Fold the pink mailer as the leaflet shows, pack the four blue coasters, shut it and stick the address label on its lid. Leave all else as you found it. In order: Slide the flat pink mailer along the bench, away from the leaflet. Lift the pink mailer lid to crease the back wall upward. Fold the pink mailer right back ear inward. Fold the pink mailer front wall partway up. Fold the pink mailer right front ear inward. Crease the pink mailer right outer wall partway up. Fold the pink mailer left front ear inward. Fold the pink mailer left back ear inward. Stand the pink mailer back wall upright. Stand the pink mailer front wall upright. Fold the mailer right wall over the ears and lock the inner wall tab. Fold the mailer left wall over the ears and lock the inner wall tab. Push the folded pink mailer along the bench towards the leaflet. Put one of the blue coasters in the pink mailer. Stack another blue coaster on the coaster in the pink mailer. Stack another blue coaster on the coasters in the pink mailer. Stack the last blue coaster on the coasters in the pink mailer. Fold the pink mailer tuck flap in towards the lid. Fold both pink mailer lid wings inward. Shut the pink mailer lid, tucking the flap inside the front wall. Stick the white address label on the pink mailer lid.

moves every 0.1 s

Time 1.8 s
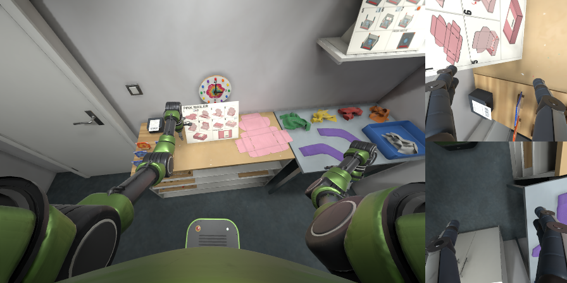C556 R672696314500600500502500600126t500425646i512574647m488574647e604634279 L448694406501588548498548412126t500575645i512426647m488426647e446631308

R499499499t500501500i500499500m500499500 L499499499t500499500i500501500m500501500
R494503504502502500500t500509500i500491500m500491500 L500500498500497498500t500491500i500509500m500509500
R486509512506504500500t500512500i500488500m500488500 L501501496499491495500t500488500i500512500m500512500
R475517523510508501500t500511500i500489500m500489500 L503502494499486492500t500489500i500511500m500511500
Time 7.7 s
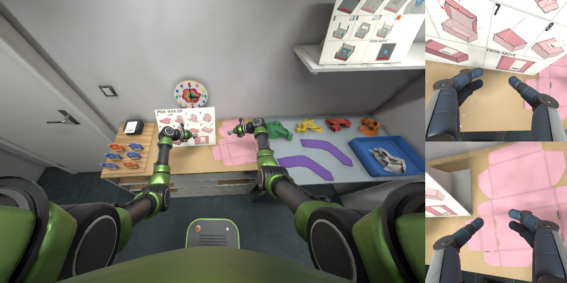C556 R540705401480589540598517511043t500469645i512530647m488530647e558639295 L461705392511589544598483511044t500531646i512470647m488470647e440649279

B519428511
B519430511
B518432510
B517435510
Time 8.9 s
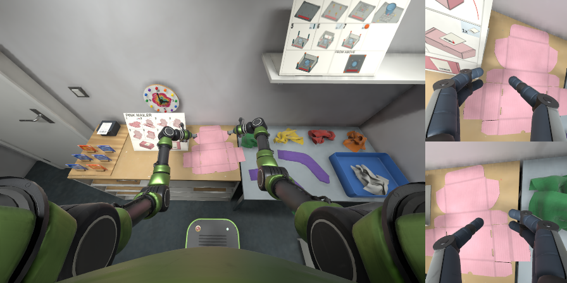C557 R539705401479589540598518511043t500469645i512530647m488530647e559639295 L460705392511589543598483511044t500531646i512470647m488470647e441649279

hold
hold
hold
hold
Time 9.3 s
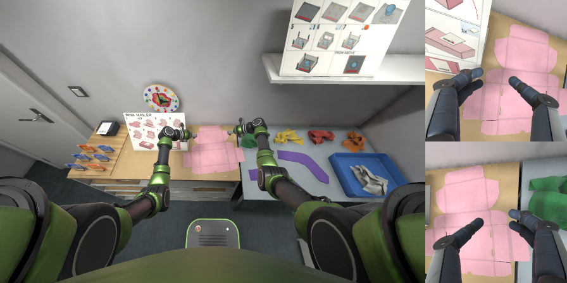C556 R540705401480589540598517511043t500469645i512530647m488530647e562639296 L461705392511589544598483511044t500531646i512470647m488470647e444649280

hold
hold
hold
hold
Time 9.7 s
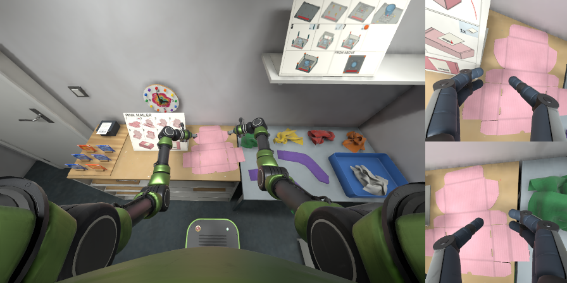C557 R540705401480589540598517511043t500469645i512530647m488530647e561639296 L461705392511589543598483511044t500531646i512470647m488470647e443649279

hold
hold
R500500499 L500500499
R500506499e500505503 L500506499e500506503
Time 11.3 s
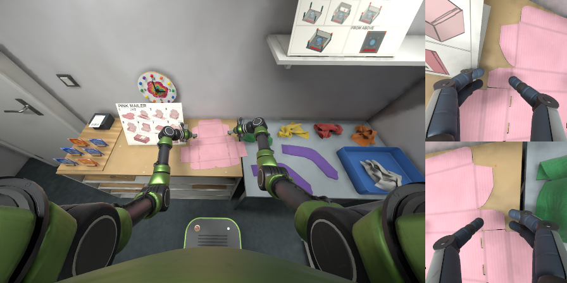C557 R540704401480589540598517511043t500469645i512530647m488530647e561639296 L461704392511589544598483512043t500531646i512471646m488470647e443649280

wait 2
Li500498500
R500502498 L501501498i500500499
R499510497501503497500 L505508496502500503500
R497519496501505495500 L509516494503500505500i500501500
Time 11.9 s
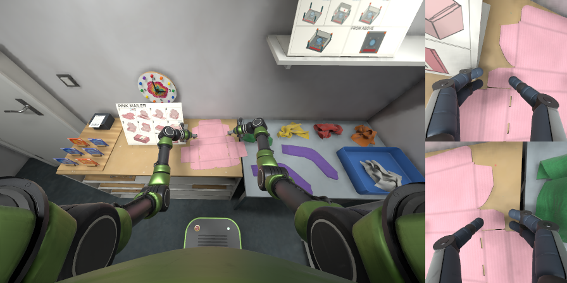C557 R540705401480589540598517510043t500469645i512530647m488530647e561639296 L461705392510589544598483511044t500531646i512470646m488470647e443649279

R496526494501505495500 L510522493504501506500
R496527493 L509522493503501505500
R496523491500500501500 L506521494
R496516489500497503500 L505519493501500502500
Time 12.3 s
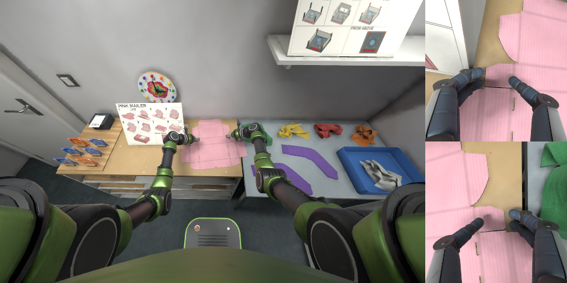C556 R539713400486590541599513506043t500469645i512530647m488530647e559640295 L464711391506588547599488510044t500531646i512470647m488470647e445650277

R495508487500496504500 L504514492
R495507483499497504500 L504510490
R496507482 L503508488500500500500
R498506480 L503507486500501500500
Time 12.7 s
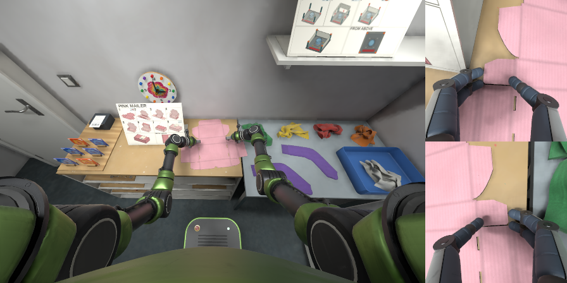C556 R538715397482589542598516510042t500469645i512530647m488529645e560642293 L465715389504587548599490510043t500531646i512470647m488471646e446651276

R499507474499502502500 L502507480499502499500
R500506465499503501500m500503502 L502507473499503499500
R501506456499504501500 L502506466499503499500m500497502
R501506451498504501500m500505503 L502506462499504499500
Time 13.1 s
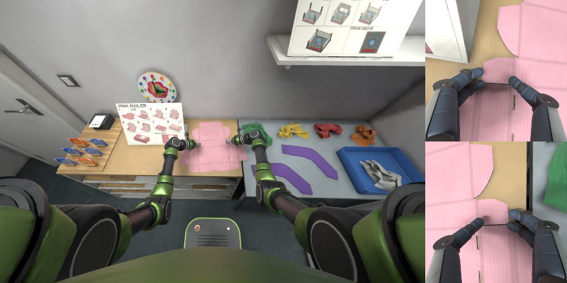C556 R538715388482589542598516508041t500469645i512530647m488526645e559648282 L466715382505587549599491507042t500531646i512470647m488473645e446653269

R501506449498505502500m500506503 L502506461499504498500m500495503
R501506449498505502500m500507503 L502506461498504498500m500494503
R501506449499505501500m500508503 L502506461498504498500
R501506450499505501500m500509503 L502507461498504499500m500493503
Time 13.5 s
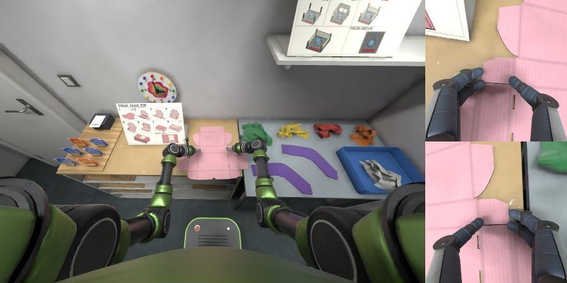C556 R539715373484589543599516503041t500469645i512530647m488526646e558654265 L466715371507587548600491502042t500531646i512470647m488473646e445655259

R501506452499504501500m500510503 L501507462499504499500
R501506456499504501500m500511502 L501507465499503499500m500492502
R501507465 L501507472498503499500m500492502
R500507474498502501500m500512502 L501507480m500491502
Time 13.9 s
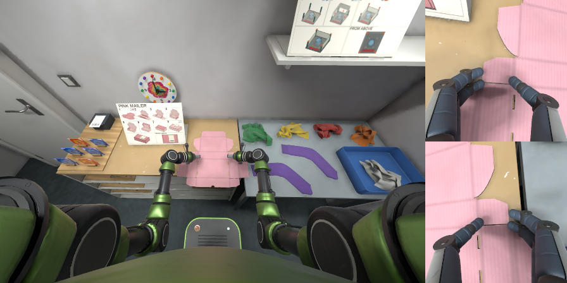C556 R539715360486589544599516499041t500469645i512530647m488527646e557656250 L467715361509587548600491498042t500531646i512470647m488472646e446656249

R500507484m500512502 L501507487m500491502
Rm500513502 Lm500491502
Lm500491502
Rm500514503 Lm500490502
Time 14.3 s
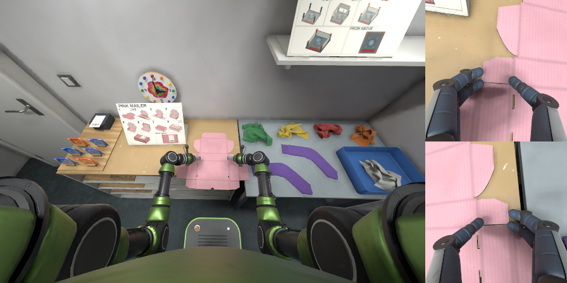C556 R539715357486589544599516498042t500469645i512530647m488527646e556656247 L467715359509587548600491496043t500531646i512470647m488471646e446656248

hold
Rm500515503 Lm500490502
R502503498499501502500 L499500496498500497500t500509500i500491500m500480501
R504499503m500516503 L498488498496500495500t500513500i500487500m500473500
R506495510500501504500 L502479492495500494500t500512500m500471500
R506493517501501506500m500517503 L512473482495500496500m500477498
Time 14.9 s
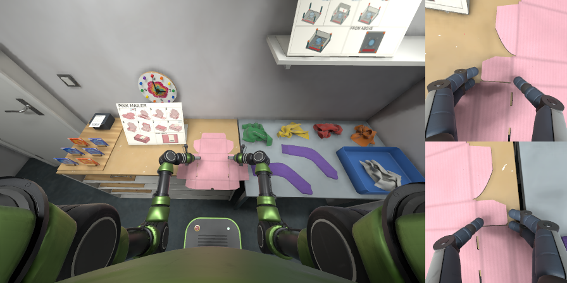C556 R540714358485589543598518497044t500469645i512530647m488532647e557656248 L467712358513588545599488497069t500541646i512460647m488450647e446656248

R504493522502502510500 L523479467496501500500m500502499
R502494524503502512500m500507500 L532488456498501504500m500512500
R500496525504502514500m500502500 L536497449500500507500
R499497526504501514500m500497499 L537500447501500508500m500508500
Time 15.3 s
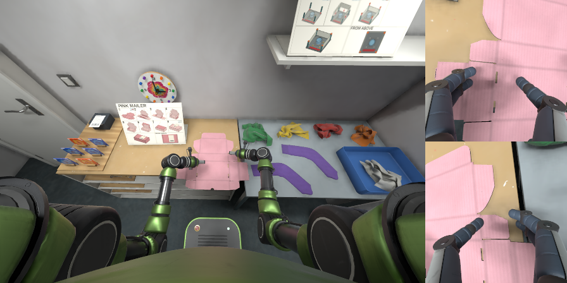C556 R540712364477586545596527496049t500469645i512530647m488542649e558655254 L474707347512590542599489496072t500544646i512458647m488451646e445656236

R498498526504501515500m500495499 L537502446501500508500
R498499526504501515500m500493499 L536502447500500507500m500502500
R498499525504501514500m500492499 L535503448500500507500
R498498524504501514500m500492499 L534504450500500507500
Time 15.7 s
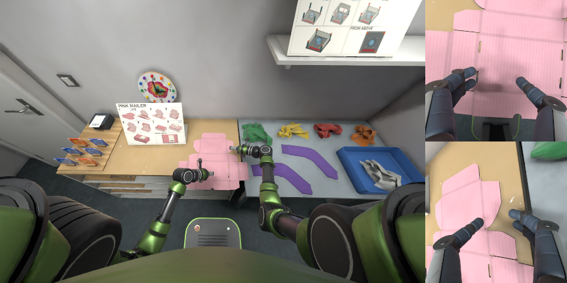C556 R539711373464579549590543496046t500469645i512530647m488537647e560654264 L486708330503591542600499497070t500544646i512457647m488457646e437654225

R499498523503502513500 L529508458500501506500
R499498521503502512500 L521513469500501504500
R499499515502501509500 L512520482
R499500508 L505524491
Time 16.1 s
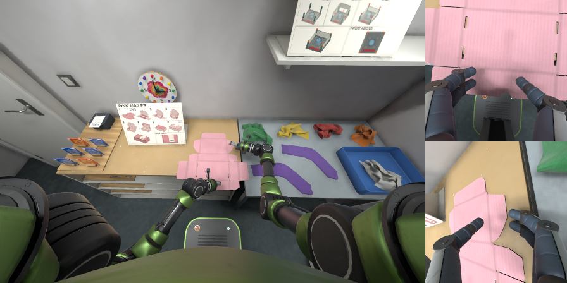C556 R539711381454571553582556496043t500469645i512530647m488530647e562651273 L495711317496590542600506496070t500544646i512457647m488457646e430652223

L502525496
R500499500 L500524498
R494499499 L500519499
R486499499
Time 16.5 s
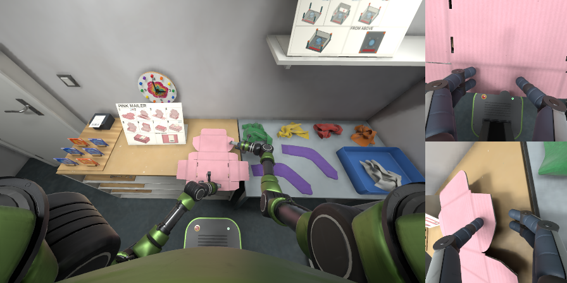C556 R538711383451569553581559497043t500469645i512530647m488530647e563651274 L496719316497590542600505496069t500544646i512457647m488457646e430653224

R478500500 L499506499
R475500500 L499503499
R480500500t500499500 L499495500502500501500
R488500500 L499483502505500501500
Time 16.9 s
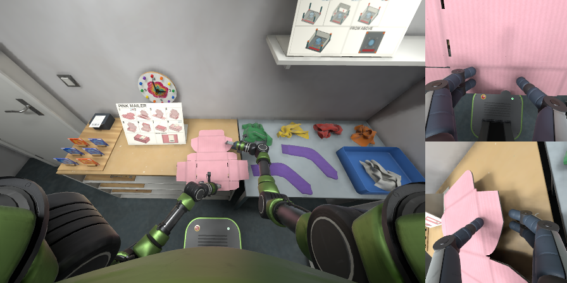C556 R531711383451569553581559497043t500469645i512530647m488530647e561651273 L496720315497590542600505496070t500545645i512457647m488457646e430652224

L500473508510500502500
L500469515514501502500
L500475524518501502500
L499484531521502502500
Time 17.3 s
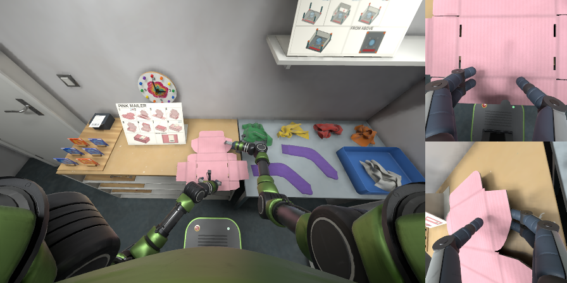C556 R530711383451570553581559497044t500469645i512530647m488530647e560651273 L496711320496584554600507496070t500544646i512457647m488457646e428652223

L499493536522502502500
L499497538523502502500
L499504534520501501500
L499511526515501501500
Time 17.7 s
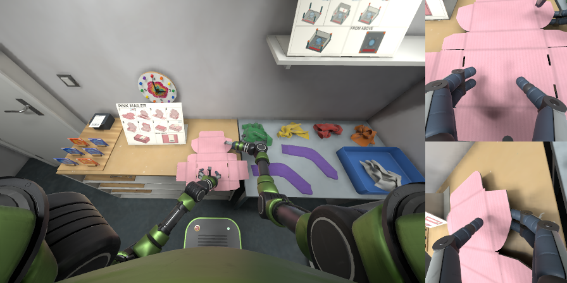C556 R530711383451569553581559497044t500469645i512530647m488530647e560651273 L496709331496570572599510496070t500544646i512457647m488457646e430653224

R500493497503496500500 L500519516510501500500
R500484495507491500500 L500522507
R500475493511485501500 L500519502
R500470492513482501500
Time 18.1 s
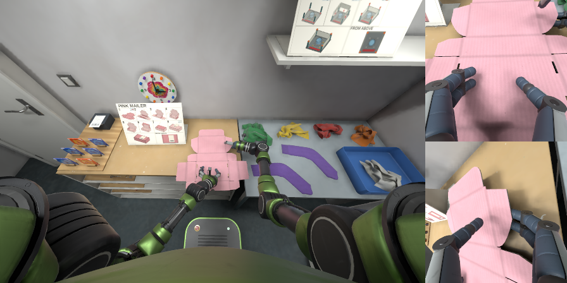C556 R530707382447566553581559507045t500469645i512531647m488530647e561651273 L496715338497561580599510496069t500544645i512457647m488457646e432653227

R501468490515481501500
R500468486517483500500i500497499
R500469479519487498500
R499471472521491497500i500496499
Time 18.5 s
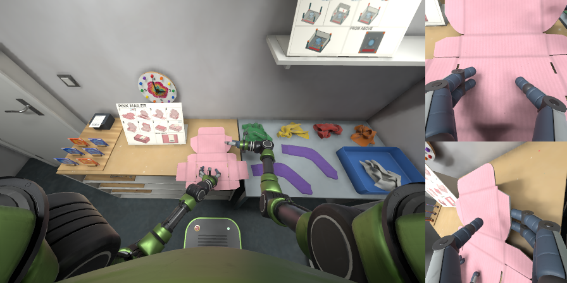C556 R530697378437556553577555533046t500469645i512532647m488531647e562651273 L496715338497560580599510496069t500543645i512457647m488457646e432654227

R498473465523493496500 Lt500502500
R497476460523494496500i500498500
R498480456523494495500i500501500
R498483452523493495500 Lt500503501
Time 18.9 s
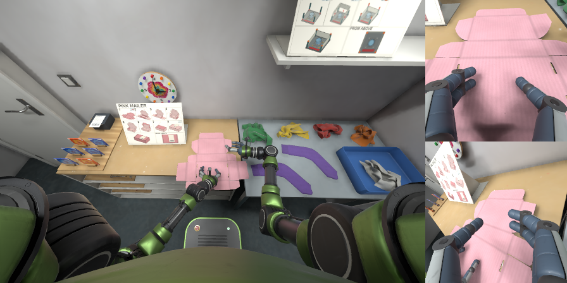C556 R529688366435545562576540551044t500469645i512529646m488530647e559655258 L496716338497560580599510496069t500543645i512457647m488457646e433654227

R498488448522493494500 Lm500501501
R498494444521493494500
R498502443520494493500
R497509444520496493500
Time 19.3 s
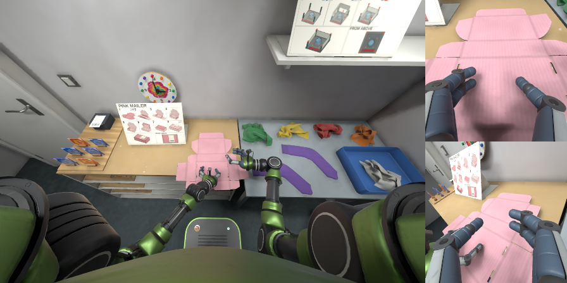C556 R529685351433535566574522563044t500469645i512530646m488530647e555656241 L496715338497560580599510496069t500543646i512457647m488457647e433654227

R498510460516497494500 Lt500503500
R500505485
R503498512502499499500
R505494530497500500500 Lt500503500
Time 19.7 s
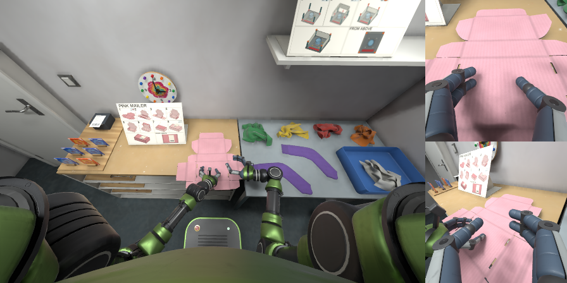C556 R529687339433527569573506568044t500469645i512530646m488530647e553656234 L496715338497560580599510496069t500544646i512457647m488458647e433654228

R511495539493501500500
R518497542489502499500 Lm500499500
R525507540486504497500
R529518536483505494500
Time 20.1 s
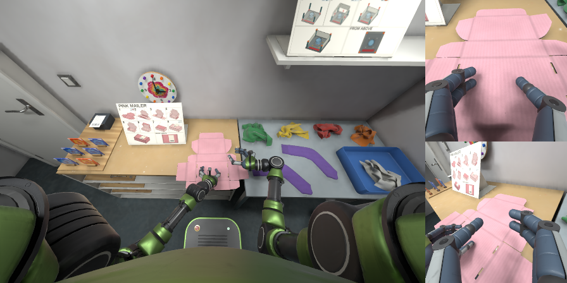C556 R534686353435535567574513566044t500469645i512530646m488530647e557656246 L496715338497560580599510496069t500544646i512457647m488457647e433654227

R525532529480506492500
R516542523479507490500 Lt500504500m500499500
R507545517480506490500
R502542513483505491500
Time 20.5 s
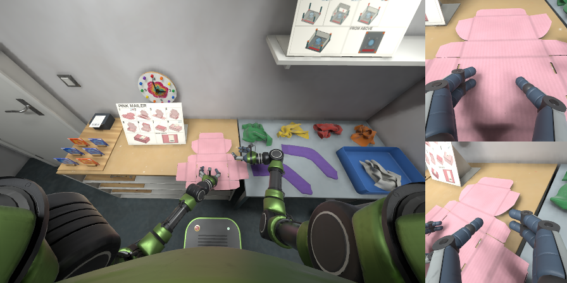C556 R540699362443556561580519557044t500469645i512530646m488530647e560655257 L496715338497560580599510496069t500543646i512457647m488457647e433654227

R501530509488504493500
R500517504 Lm500499500
R500506501497501498500
hold
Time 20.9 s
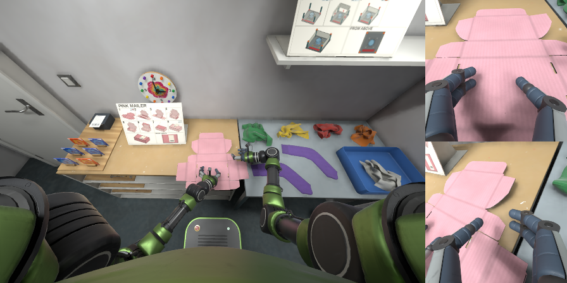C556 R541707364449565556583520552044t500469645i512530646m488530647e561654261 L496716338497560580599510496069t500544645i512457647m488457647e433654227

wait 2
Lt500505500
hold
R500500501
Lm500499500
hold
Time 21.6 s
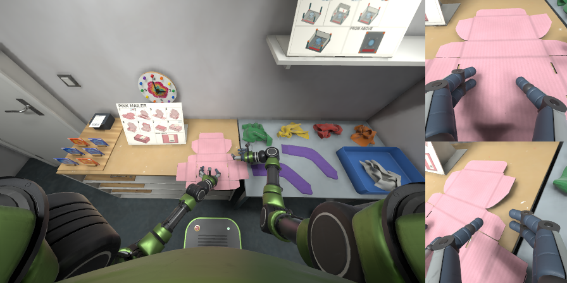C556 R541707364449565556583520552044t500469645i512530646m488530647e561654261 L496716338497560580599510496069t500544645i512457647m488457646e433654227

hold
R500500500499501500500
R499499504494504501500
R499498509488508502500 L499506498498501501500
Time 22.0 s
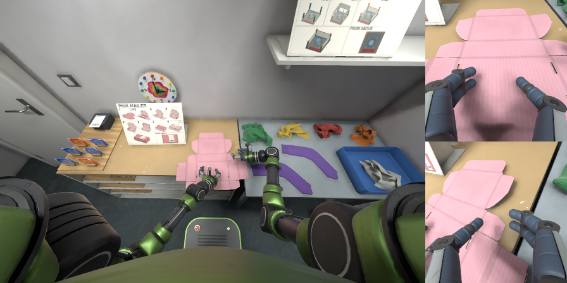C556 R541707365450567555584523549044t500469645i512530646m488530647e561654262 L496716338497560580599510496069t500544645i512457647m488457646e433654227

R499497514484511504500 L499506498498503501500t500505500
R499497517482512504500 L499506498498504502500
R500498519481513505500 L499506498499504502500
R501498522481514505500 L499506497499504501500m500499500
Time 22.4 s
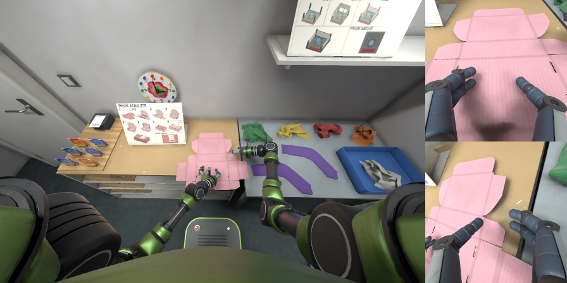C556 R541707370453575546588535531044t500469645i512530646m488530647e562653267 L496716338500560580599510493069t500544645i512457647m488457646e433654227

R501499522482514506500
R501499523482514506500
R500500523483514506500 L500505497498501502500t500505500m500500501
R499501523482515506500
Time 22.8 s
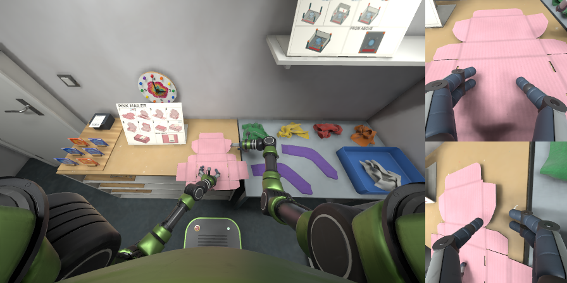C556 R541707378455581537588546508044t500469645i512530646m488530647e563650275 L496716338501560580599510492070t500544645i512457647m488457646e433653226

R498503523483515505500
R497504523483515505500
R495506521483514504500
R495507519484513504500
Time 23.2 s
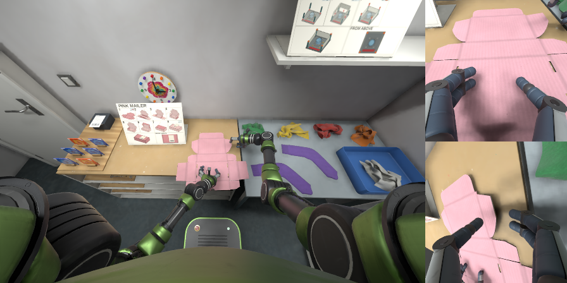C556 R540709384455585529586550487044t500469645i512530646m488530647e564646284 L496715338501560580599510492070t500544645i512457647m488457647e433653226

R496505512489509502500
hold
R499500501
Lm500501500
hold
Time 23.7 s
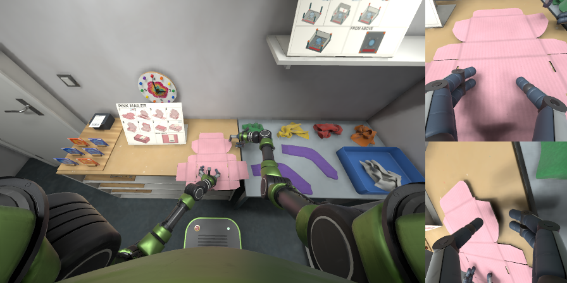C556 R539710387456586524583550475044t500469645i512530646m488530647e564644288 L496715338501560580599510492070t500544645i512457647m488457647e433653226

hold
R494505503500497500500
R487509505500496500500
R481509506500495500500 Lt500505501
R480506504
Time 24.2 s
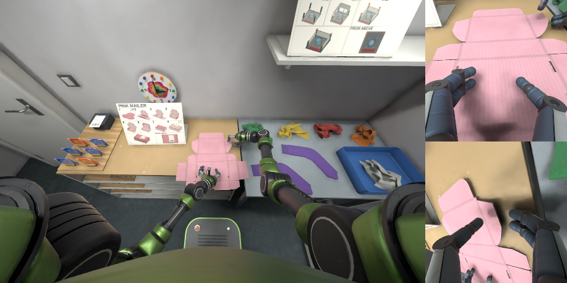C556 R536712389455586523584550478044t500469645i512530646m488530647e564642292 L496715338501560580599510492070t500544645i512457647m488457647e433653226

R479502500502497501500
R478500497503497501500
R478498496505496502500 Lt500506500
R480496496506496502500
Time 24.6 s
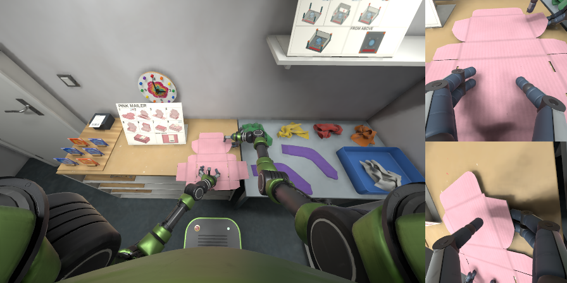C556 R529713389453585523584551482044t500469645i512530646m488530647e561642293 L496715338501560580599510492070t500544646i512457647m488457647e433653226

R486496497504497502500
hold
R497498499501499501500
hold
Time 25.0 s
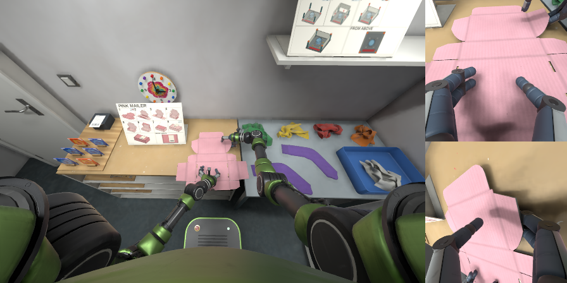C556 R525712388451584525584553487045t500469645i512530646m488531647e560643292 L496715338501560580599510492070t500544646i512457647m488457647e433653226

Rm500498500 Lt500506499m500501499
hold
R499500499502500503500
R497499497506500509500 Lm500501500
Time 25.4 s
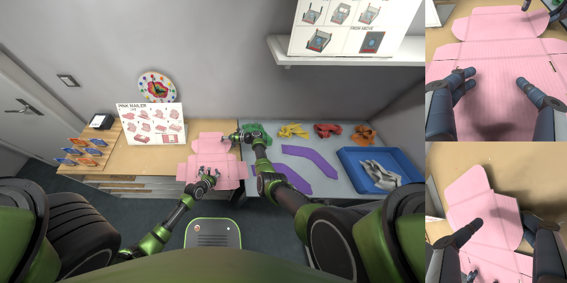C556 R525712388450582526583555488045t500469645i512530646m488531647e560643292 L496716338501560580599510492070t500544645i512457647m488457646e433653226

R495496495510500514500m500497500
R495491495514498516500 L500505496
R496484495516496514500
R497478494518493511500 Lm500501501
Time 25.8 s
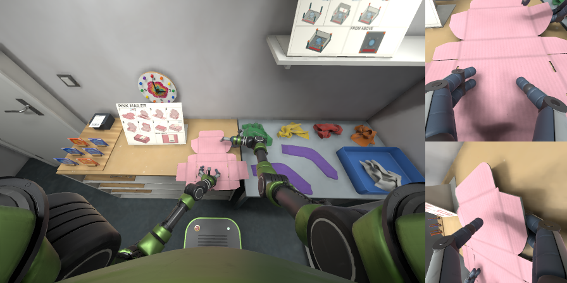C556 R523709387436568536573569499045t500469645i512531646m488531647e562643290 L496716338501560580599510492070t500544645i512457647m488457646e433653226

R497473490519490508500
R498469485520488505500m500497499 Lt500506501
R499468479521489502500m500496499 Lt500505501
R499469474522491499500
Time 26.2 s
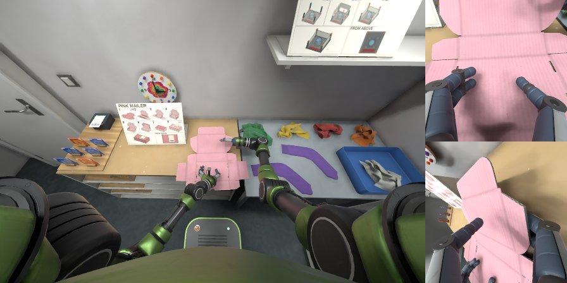C556 R522699382428555542568569524046t500469645i512531646m488532647e562646285 L496715338501560580599510492070t500544646i512457647m488457647e433653226

R499471470522493497500m500494499
R499474467522495495500
R499477466522496495500m500493499
R499480465523497494500
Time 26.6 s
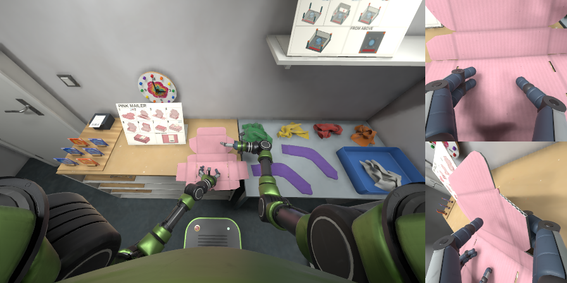C556 R522690372429547552570556545045t500469645i512531646m488532647e561652270 L496715338501560580599510492070t500544646i512457647m488457647e433653226

R499484464523496493500m500492498
R499488463522495492500
R500491462521494492500
R500494460521494492500m500493499
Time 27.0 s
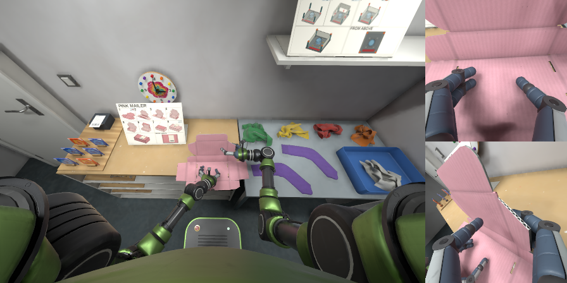C556 R522686360430540559571536561044t500469645i512531646m488530646e558655256 L496715338501560580599510492070t500544646i512457647m488457647e433653226

R501497456521494493500
R502501451521494493500 Lt500505500
R503506448520495494500
R504511449519497494500
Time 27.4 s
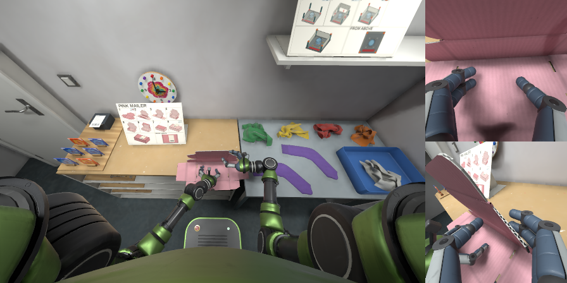C556 R523686345429531563569514571043t500469645i512531646m488528646e556656241 L496715338501560580599510492070t500544646i512457647m488457647e433653226

R506510466514499495500m500497499
R508503495507500497500m500498500
R511495521499500499500
R513491536495500500500m500499500 Lt500505499m500500499
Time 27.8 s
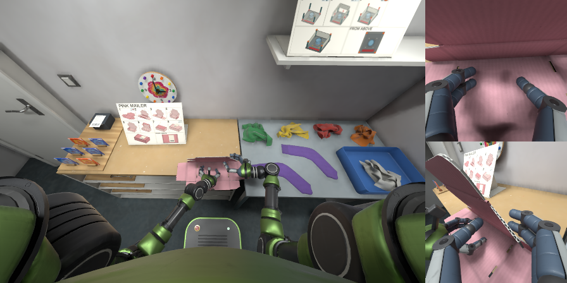C556 R525687342430527565569505572043t500469645i512531646m488527646e554656237 L496715339501560580599510492070t500545646i512457647m488458647e434654227

R517493540492500500500m500499500
R522498540490502499500m500501500
R527507538486504496500
R529518534483506494500m500502500 Lt500504500
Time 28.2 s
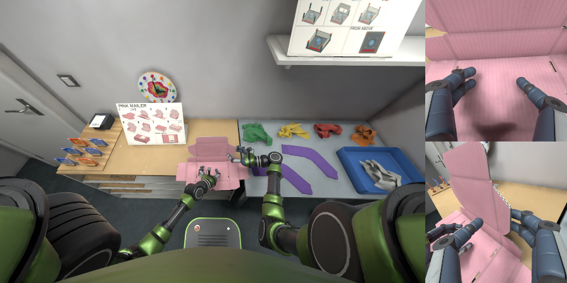C556 R533687356432537563571514569043t500469645i512531646m488528646e558656250 L496716338501560580599510492070t500545645i512457647m488457646e433653226

R524531529481506491500 Lt500504501
R515541523480507489500m500502500 Lm500500501
R506544517481506489500
R501541513483505490500
